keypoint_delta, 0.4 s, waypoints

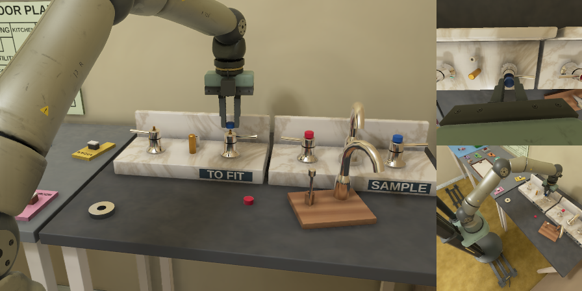R 20 334 931, 0 100 0, 99 0 -12, 20. Base. Camera 460, -1 39 92, 100 3 0

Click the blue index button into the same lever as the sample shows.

R499504499521499498481499503 B500500500
